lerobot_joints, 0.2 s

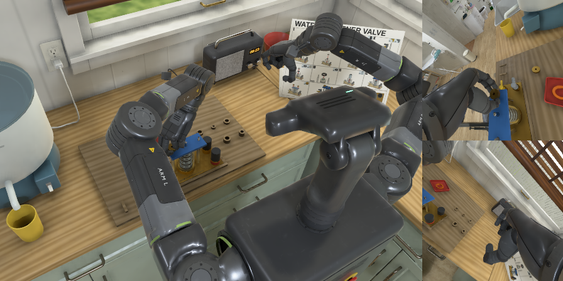R joints 99 67 -73 112 -98 80 -147, 459 -291 303, 0 0 -100, 98 21 0, 31, tips 16 15 107, 16 78 108, 6 44 74, -10 40 66, -21 39 60. L joints 104 -1 -114 65 -70 111 -6, 467 54 156, 0 0 -100, 42 -91 0, 20, tips 15 -30 124, 24 -65 125, 6 -64 125, -10 -42 56, -22 -42 51. Torso joints 357. Base. Camera -178 337 994, 55 -36 -75, -50 -87 5
{"right_j1.pos": 98.7, "right_j2.pos": 67.4, "right_j3.pos": -73.1, "right_j4.pos": 111.6, "right_j5.pos": -97.8, "right_j6.pos": 80.3, "right_j7.pos": -147.0, "right_grip.pos": 32, "right_thumb_x.pos": 15.7, "right_thumb_y.pos": 14.9, "right_thumb_z.pos": 107.4, "right_index_x.pos": 15.9, "right_index_y.pos": 78.2, "right_index_z.pos": 107.6, "right_middle_x.pos": 6.0, "right_middle_y.pos": 43.8, "right_middle_z.pos": 74.2, "right_ring_x.pos": -9.9, "right_ring_y.pos": 40.3, "right_ring_z.pos": 65.9, "right_little_x.pos": -21.1, "right_little_y.pos": 39.3, "right_little_z.pos": 59.7, "left_j1.pos": 103.8, "left_j2.pos": -0.9, "left_j3.pos": -114.4, "left_j4.pos": 65.0, "left_j5.pos": -70.2, "left_j6.pos": 110.9, "left_j7.pos": -5.9, "left_grip.pos": 21, "left_thumb_x.pos": 15.2, "left_thumb_y.pos": -29.5, "left_thumb_z.pos": 123.9, "left_index_x.pos": 23.9, "left_index_y.pos": -65.3, "left_index_z.pos": 125.2, "left_middle_x.pos": 5.9, "left_middle_y.pos": -64.4, "left_middle_z.pos": 125.4, "left_ring_x.pos": -10.5, "left_ring_y.pos": -42.4, "left_ring_z.pos": 55.9, "left_little_x.pos": -21.9, "left_little_y.pos": -41.6, "left_little_z.pos": 50.7, "t1.pos": 357.1, "forward.pos": 0.0, "left.pos": 0.0, "turn_left.pos": 0.0}

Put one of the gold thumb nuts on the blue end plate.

{"right_j1.pos": 98.7, "right_j2.pos": 67.5, "right_j3.pos": -73.1, "right_j4.pos": 111.6, "right_j5.pos": -97.7, "right_j6.pos": 80.3, "right_j7.pos": -147.0, "right_grip.pos": 32, "right_thumb_x.pos": 15.5, "right_thumb_y.pos": 15.6, "right_thumb_z.pos": 107.4, "right_index_x.pos": 15.6, "right_index_y.pos": 77.6, "right_index_z.pos": 107.6, "right_middle_x.pos": 6.0, "right_middle_y.pos": 43.8, "right_middle_z.pos": 74.3, "right_ring_x.pos": -9.9, "right_ring_y.pos": 40.3, "right_ring_z.pos": 65.4, "right_little_x.pos": -20.8, "right_little_y.pos": 39.3, "right_little_z.pos": 59.8, "left_j1.pos": 104.2, "left_j2.pos": -0.9, "left_j3.pos": -114.1, "left_j4.pos": 65.0, "left_j5.pos": -70.0, "left_j6.pos": 111.1, "left_j7.pos": -5.8, "left_grip.pos": 6, "left_thumb_x.pos": 15.4, "left_thumb_y.pos": -42.2, "left_thumb_z.pos": 120.2, "left_index_x.pos": 23.1, "left_index_y.pos": -59.0, "left_index_z.pos": 123.3, "left_middle_x.pos": 5.8, "left_middle_y.pos": -55.8, "left_middle_z.pos": 122.3, "left_ring_x.pos": -10.6, "left_ring_y.pos": -42.3, "left_ring_z.pos": 55.9, "left_little_x.pos": -21.4, "left_little_y.pos": -41.6, "left_little_z.pos": 50.7, "t1.pos": 357.2, "forward.pos": 0.0, "left.pos": 0.0, "turn_left.pos": 0.0}
